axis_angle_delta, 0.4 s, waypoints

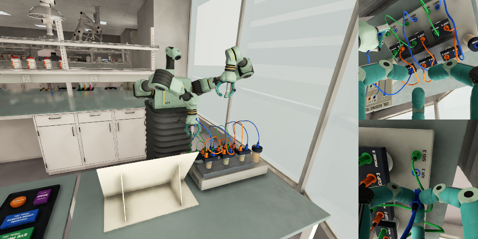R 328 58 180, 14 3 -99, -87 49 -11, 8, tips 0 -14 131, 9 5 132, -11 6 132. L 404 210 451, 0 -9 -100, -4 100 -9, 30, tips 0 23 133, 20 -12 132, -20 -11 132. Base. Camera 1238 -442 658, -86 38 -33, 39 92 4

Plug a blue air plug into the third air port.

right position: 1.3 0.5 -6.8; rotation: -0.46 0.38 -0.81 0.5; gripper: 0.0; thumb: 0.0 1.1 -0.7; index: -1.5 -0.9 -1.3; middle: 1.6 -0.9 -1.3
left position: 0.0 0.1 0.0; rotation: 0.05 -0.68 0.73 0.5; gripper: 3.0; thumb: 0.0 0.0 -0.1; index: -0.1 0.0 0.0; middle: 0.0 0.0 0.0
base: 0.0 0.0 0.0
